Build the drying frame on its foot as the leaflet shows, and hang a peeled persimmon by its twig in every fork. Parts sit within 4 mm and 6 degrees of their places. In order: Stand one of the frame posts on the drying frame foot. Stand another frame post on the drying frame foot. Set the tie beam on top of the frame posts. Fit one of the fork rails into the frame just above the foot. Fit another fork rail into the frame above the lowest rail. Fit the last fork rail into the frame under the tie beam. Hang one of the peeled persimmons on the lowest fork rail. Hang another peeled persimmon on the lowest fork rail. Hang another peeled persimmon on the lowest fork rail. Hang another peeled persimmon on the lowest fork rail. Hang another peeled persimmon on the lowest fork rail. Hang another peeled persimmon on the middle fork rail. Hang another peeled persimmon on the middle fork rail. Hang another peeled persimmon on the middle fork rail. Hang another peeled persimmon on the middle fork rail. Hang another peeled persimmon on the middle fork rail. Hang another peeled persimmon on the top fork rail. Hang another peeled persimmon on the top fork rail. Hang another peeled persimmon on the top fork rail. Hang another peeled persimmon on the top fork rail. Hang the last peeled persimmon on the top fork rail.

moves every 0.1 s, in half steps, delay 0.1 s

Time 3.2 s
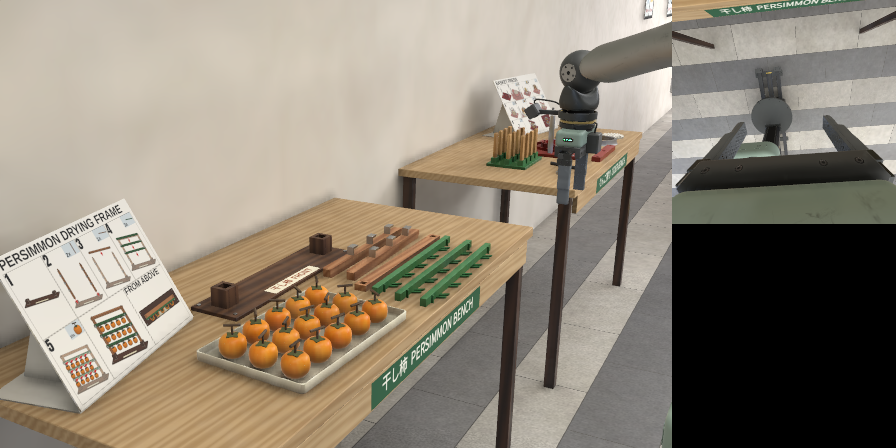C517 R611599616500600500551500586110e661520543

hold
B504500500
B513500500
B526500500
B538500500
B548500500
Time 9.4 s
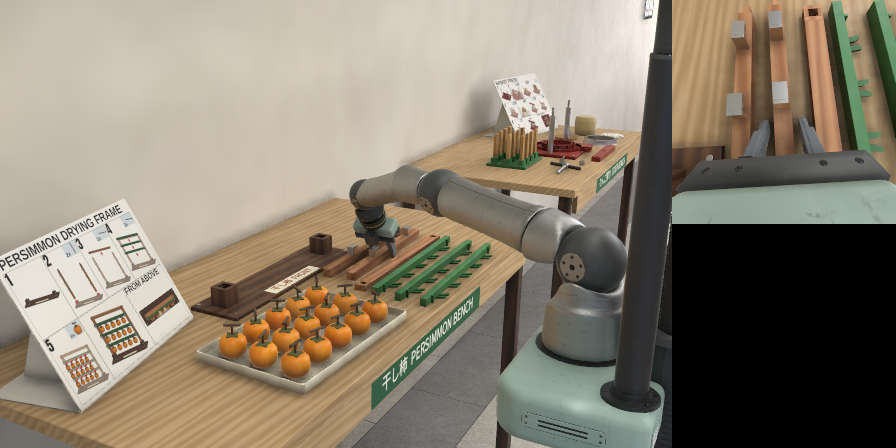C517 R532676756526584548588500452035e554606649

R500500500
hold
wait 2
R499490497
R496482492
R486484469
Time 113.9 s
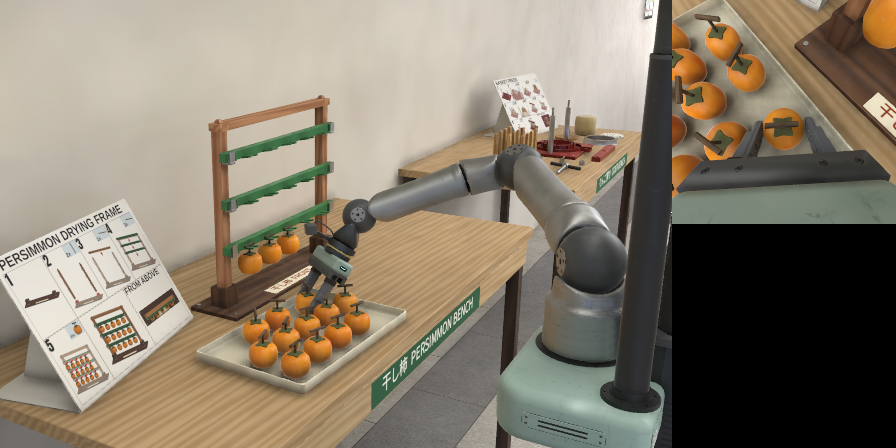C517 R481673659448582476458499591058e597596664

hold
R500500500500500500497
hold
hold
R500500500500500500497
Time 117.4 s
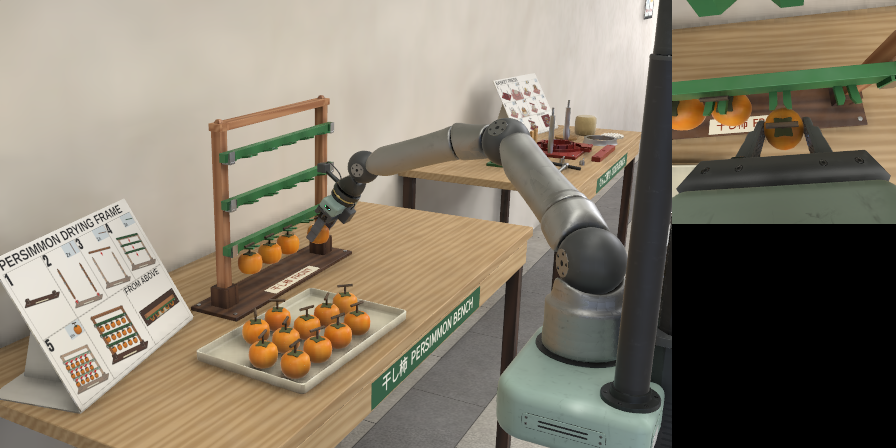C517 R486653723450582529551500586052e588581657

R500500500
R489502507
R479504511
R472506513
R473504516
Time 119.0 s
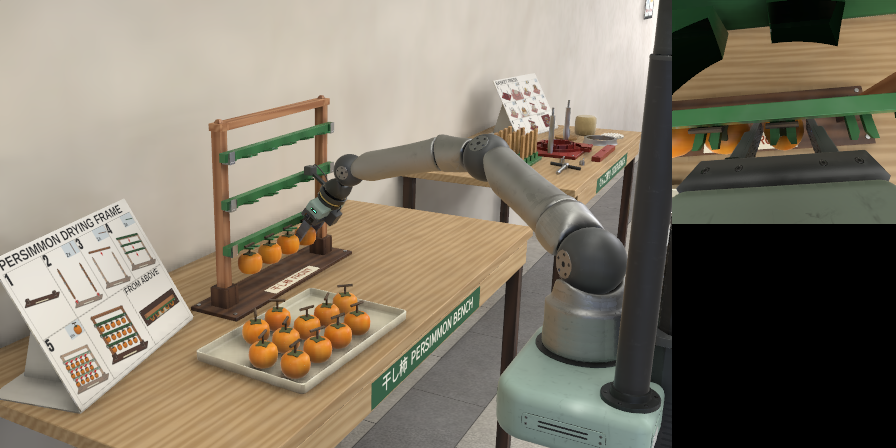C517 R478655728450581530550499586062e578589658

hold
hold
R511482493
R523464485
R530450464500496500500
R530452443498492499500e555436489
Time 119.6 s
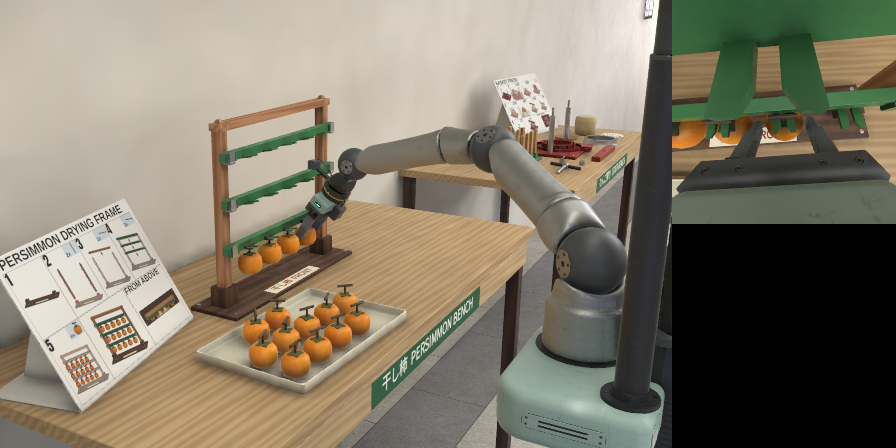C517 R482649724450581529549499587062e584581657

R526464418498488499500e554436486
R515482401500484500500e546440481
R506494393500480500500
R500500391498480499500
R491506392498480499500
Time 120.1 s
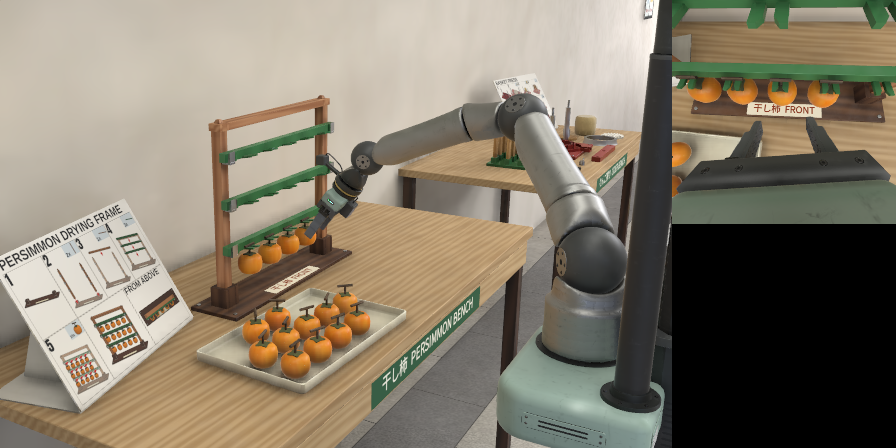C517 R486643701446581522538499593062e594567652

R482512393498480499500
R476518397498478499500e491486490
R472522398500478500500e484494492
R470524397500478500500
R469524395498478499500
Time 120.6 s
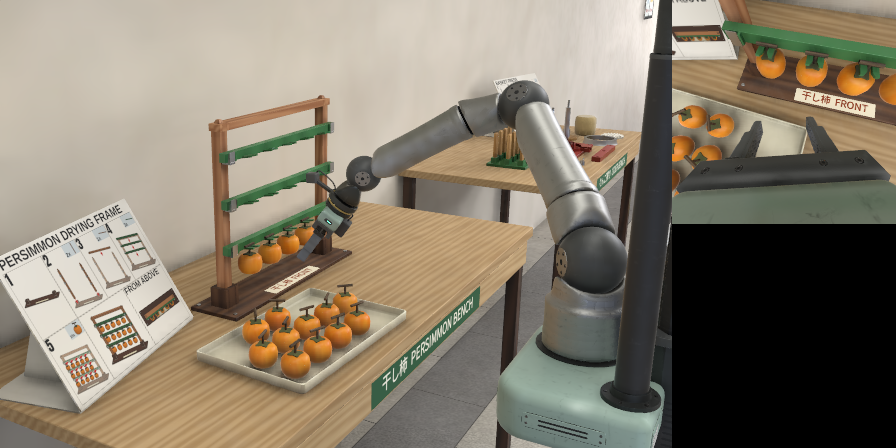C517 R480648672443582511519499598062e593560647

R470524397498478499500
R472524398500478500500
R472524398500478500500e460498487
R469524399498480499500e459504489
R470524402498480499500e456504486
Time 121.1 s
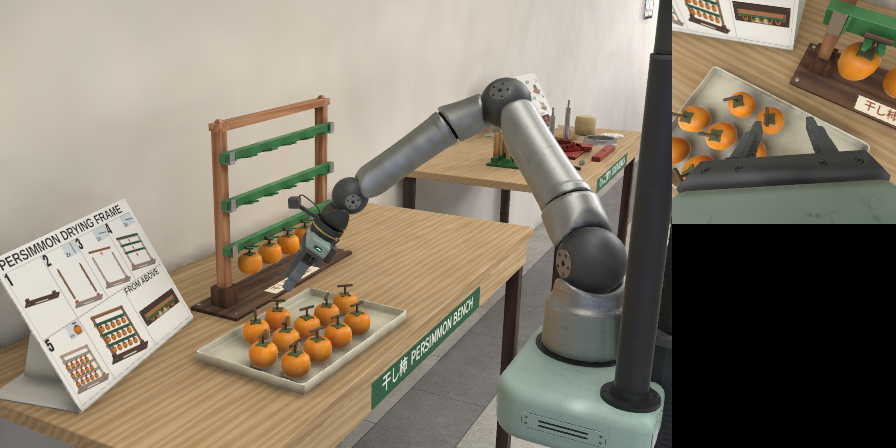C517 R472655643443582499498500600062e583558643

R474520409500480500500e458502482
R482514434500486500500e469502486
R489510460500492500500
R494504481500496500500
R498502493
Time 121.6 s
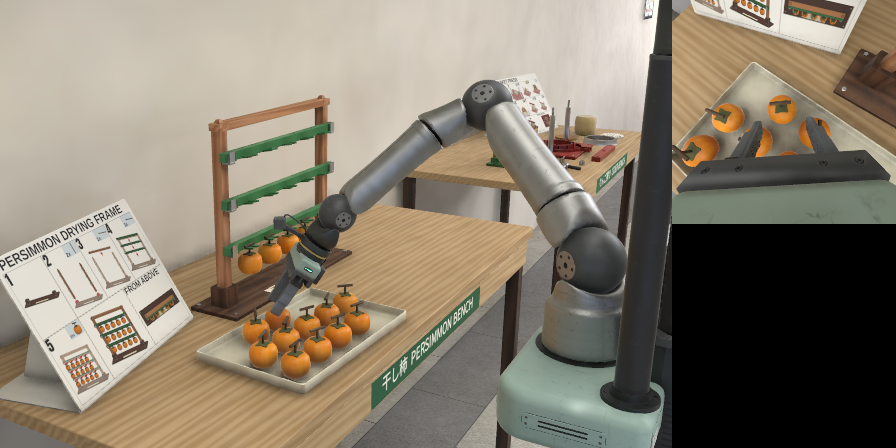C517 R466659625443582491485500599062e573559639

hold
hold
R487518500
R472540496500498500500
R462554494
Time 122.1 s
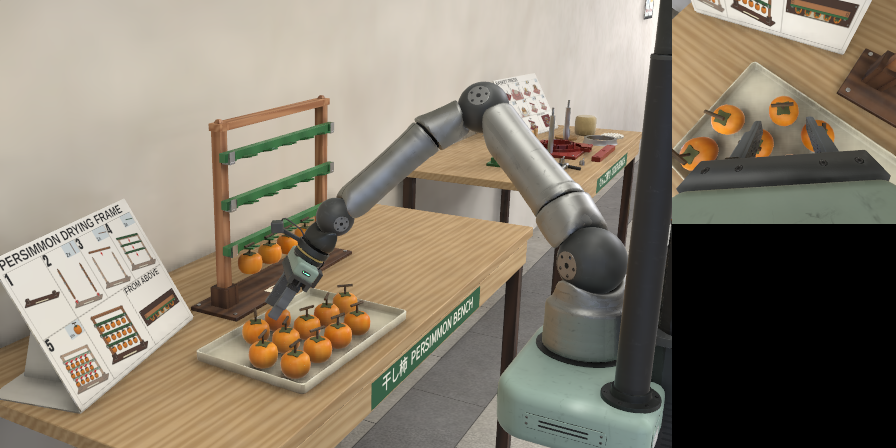C517 R464662624443582491484500599062e571560639

R462556494
R470542495
R484524498500500500497
R494510500
R496504499
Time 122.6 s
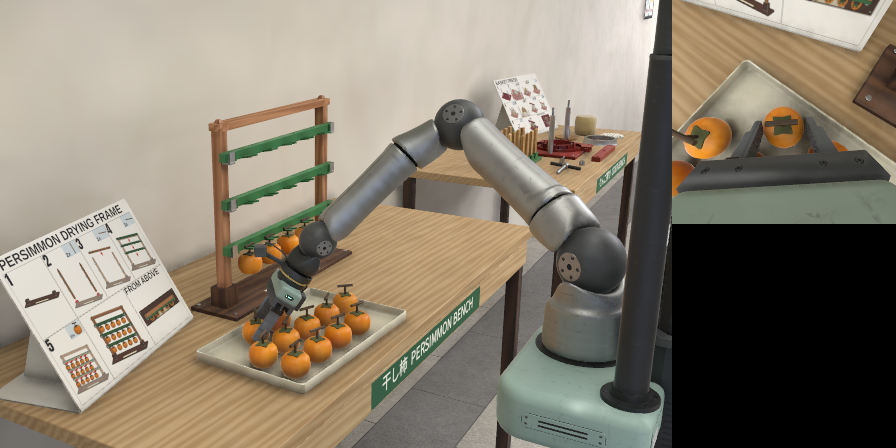C517 R456673623444582490483500599059e560568638

R498502499500500500497
hold
R500500500500500500497
hold
hold
R500500500500500500497
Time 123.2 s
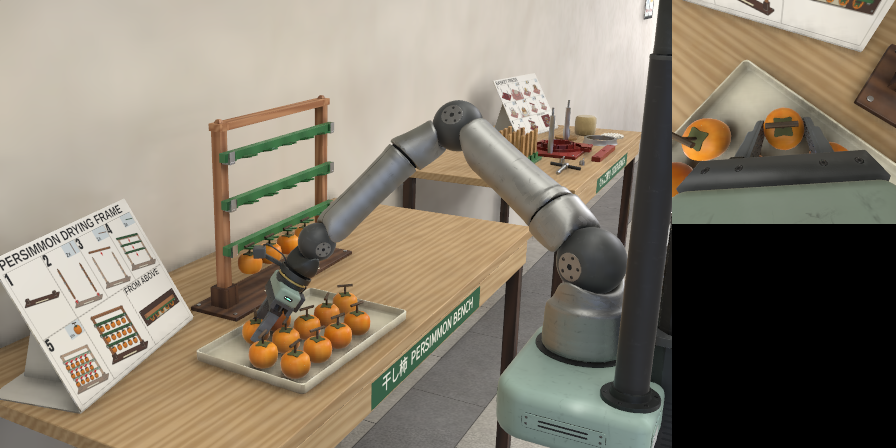C517 R456673623444582490483500599053e559568638

hold
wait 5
R500484500
R500466500
R502442505
R505424510500502500500e542480513
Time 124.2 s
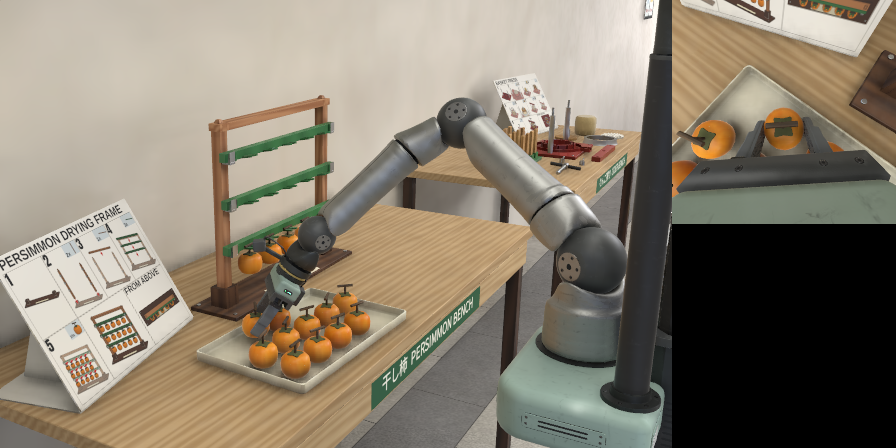C517 R456668623444582490483500599052e561567638

R514428531500506500500
R523446553500510500500
R532464576500514500500
R539476589500516500500
R543482597500516500500
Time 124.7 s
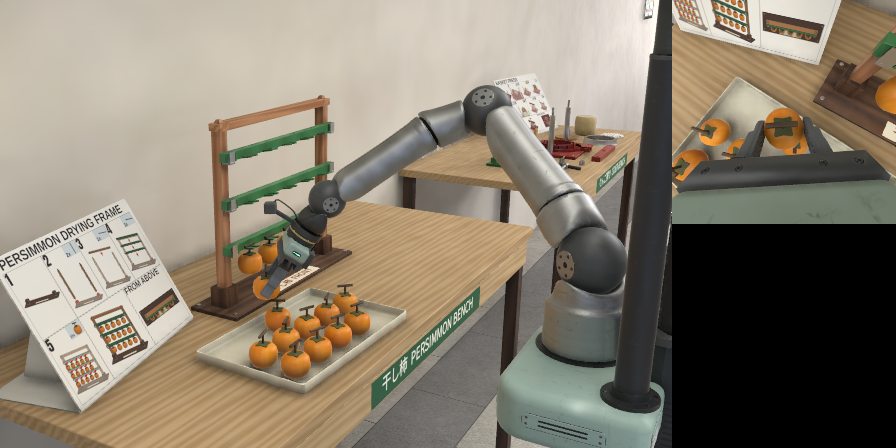C517 R462653637443582496493500600052e574562642

R541482596499516502500e554506527
R542482594499518502500e551508523
R543482597500518500500
R542482594500516500500
R541482596500516500500
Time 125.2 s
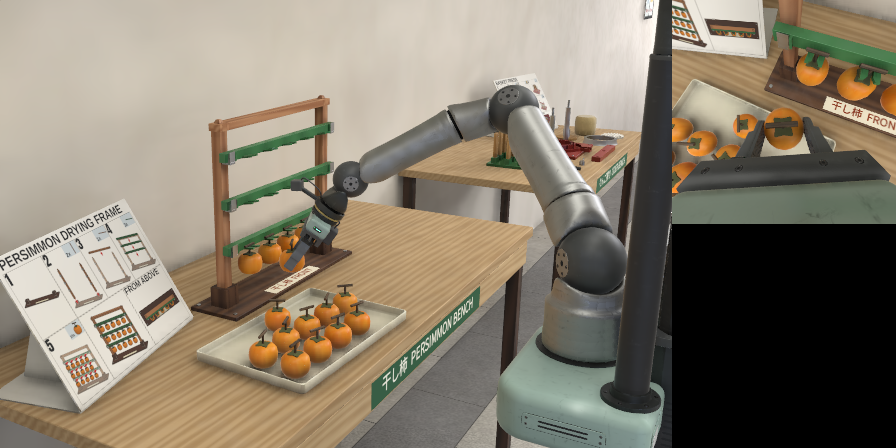C517 R475647666443582506510500599052e591563649

R541482596500518500500
R544482595500518500500
R544482595500518500500e533514514
R541484596500518500500e526518516
R537490597500516500500e518520515
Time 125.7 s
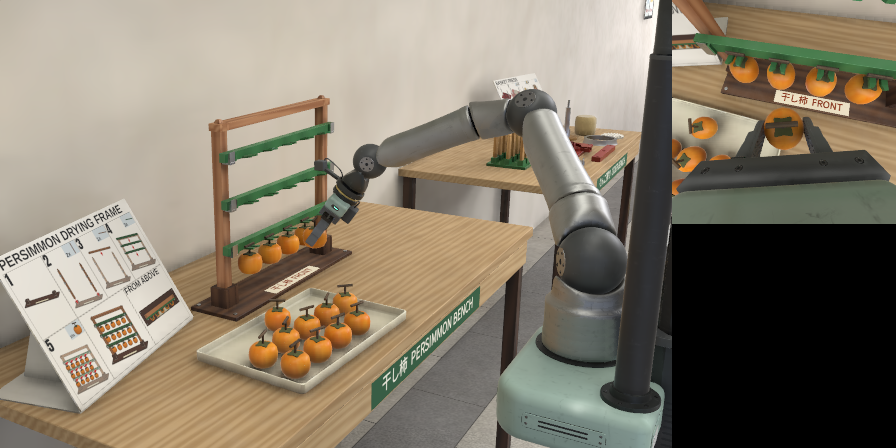C517 R486643690444582514525501597052e598565651

R533496595502516501500e509524516
R526506595502516501500e500532517
R521514598500516500500e490540520
R517524598500516500500e479548522
R511532596501516498500e471556521
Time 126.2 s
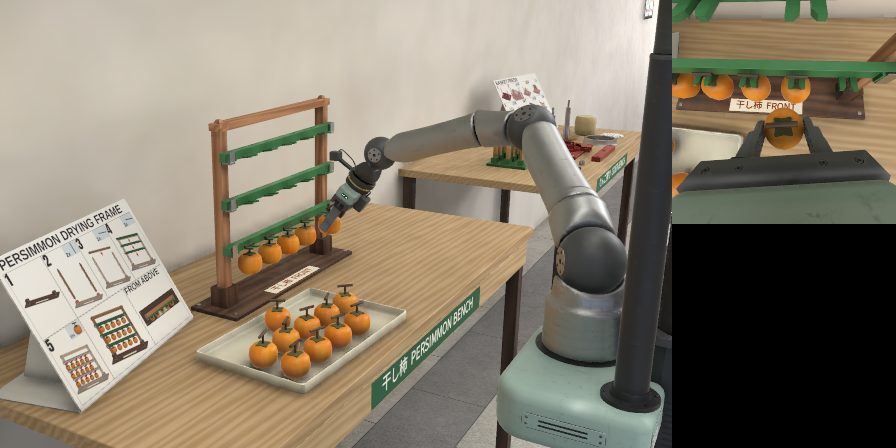C517 R494644717447582522540501592052e600573656

R508534593503514499500
R507532586502512501500
R504524563502510501500
R501516539502508501500
R500506517
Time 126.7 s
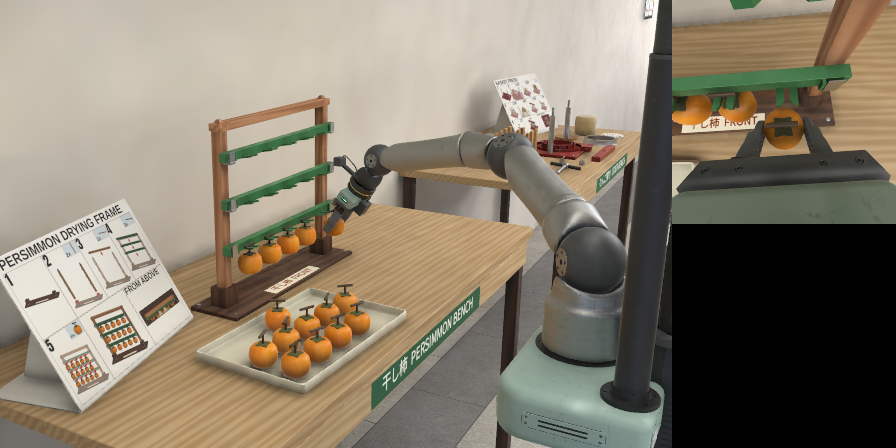C517 R496653739450582529550500586052e590590661

hold
R500498500
hold
hold
hold
R489500507
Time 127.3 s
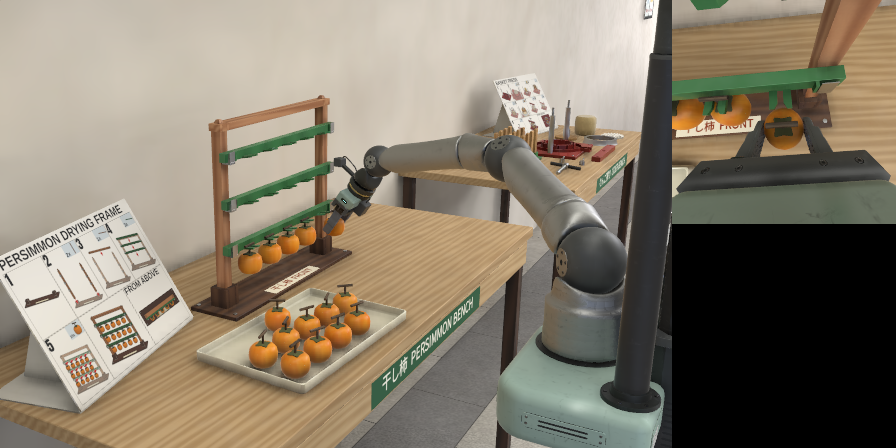C517 R496653740451582529551500586052e590590661

R478502513
R471504515
R471504515
R474504514
R479506511
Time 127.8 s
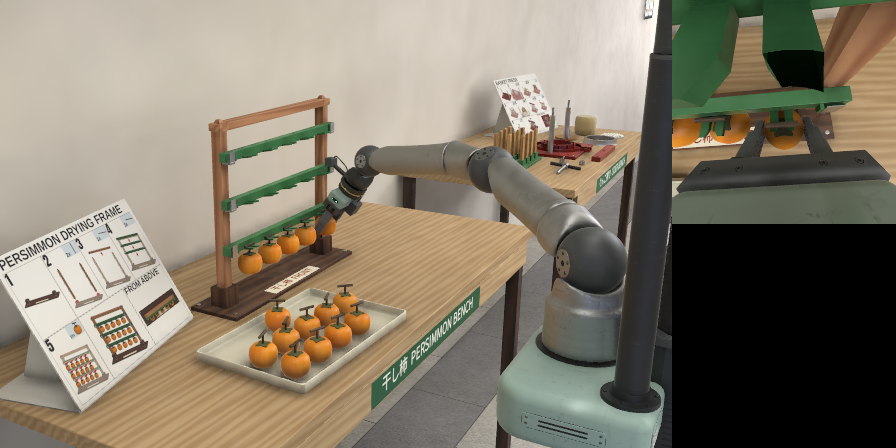C517 R490654744450582529551500586052e582596661

R488504508
R497506503
hold
hold
hold
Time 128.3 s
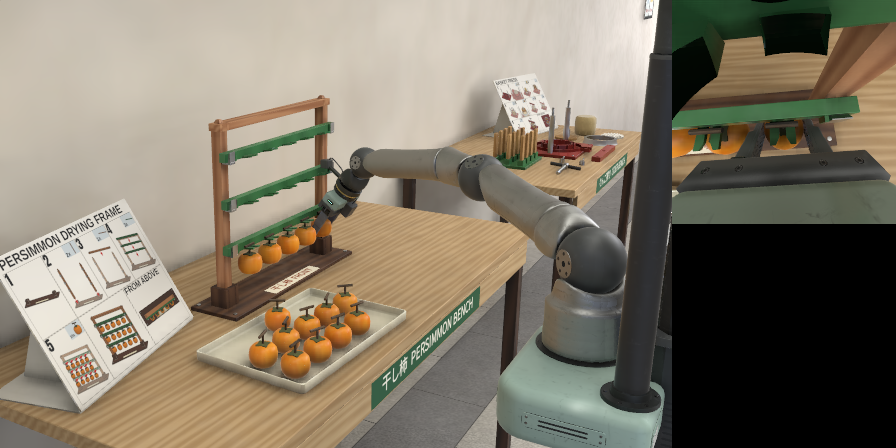C517 R488655745450582529551500586052e576600660

R500500500500500500509
hold
hold
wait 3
R511480493
R523462485
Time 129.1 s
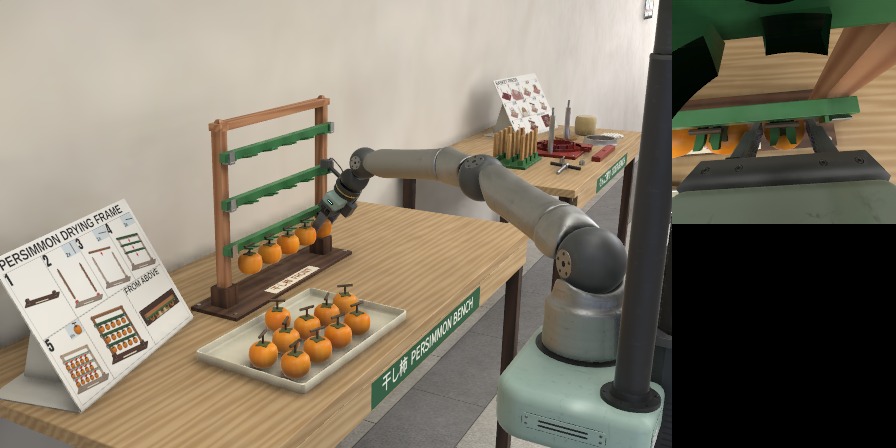C517 R488655745450582529551500586061e576600660

R528452464500504500500
R520462439500510500500e565412492
R508480415500516500500
R496504401498518499500
R491514392498520499500
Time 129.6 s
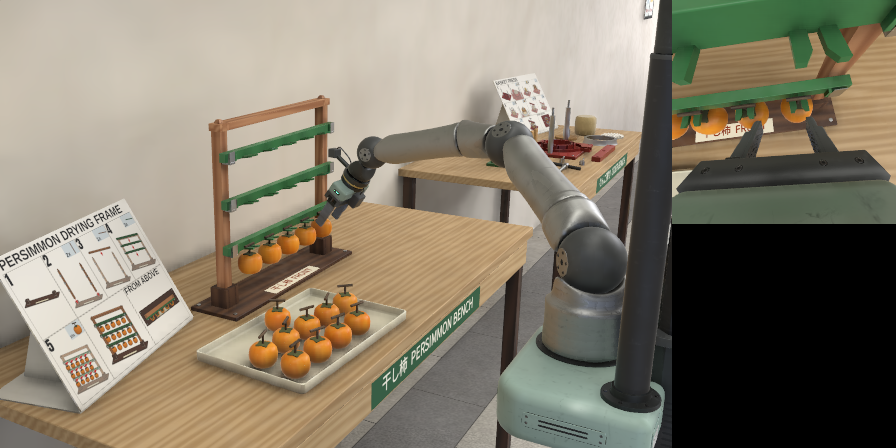C517 R493646732453581534557499582061e590579658

R493514393498522499500
R491514392498522499500
R488514393498522499500e444426422
R488512395498524499500e439438418
R485512396500524500500e435450416
